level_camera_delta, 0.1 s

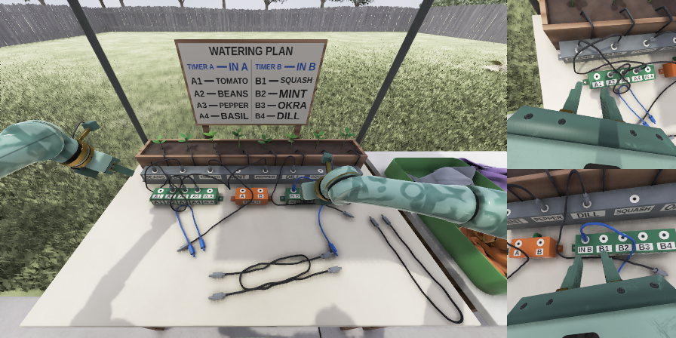R 187 454 376, -8 80 59, 99 -2 16, 34. L -420 379 398, 16 87 47, 94 1 -34, 34. Base. Head 0 43. Camera 574, 0 68 73, 100 0 0

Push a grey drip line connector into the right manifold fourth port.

R529491487479478494500 L500500500500500500500 B500500500
